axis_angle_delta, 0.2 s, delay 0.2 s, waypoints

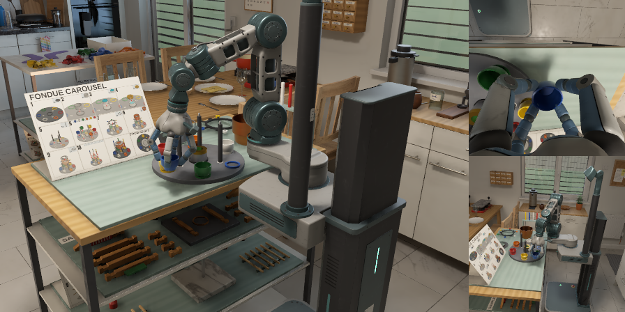R 357 291 118, 13 11 -99, 69 70 17, 51, tips 0 -35 157, 36 0 157, 0 35 158, -34 0 157. Base. Camera -762 990 673, 70 -60 -39, -65 -76 1

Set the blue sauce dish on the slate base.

position: -4.5 -10.7 1.8; rotation: -0.26 0.25 0.93 2.5; gripper: 3.7; thumb: 0.0 1.2 -0.4; index: -1.9 0.0 -0.7; middle: 0.0 -2.1 -0.8; ring: 1.8 0.0 -0.7
base: 0.0 0.0 -0.1
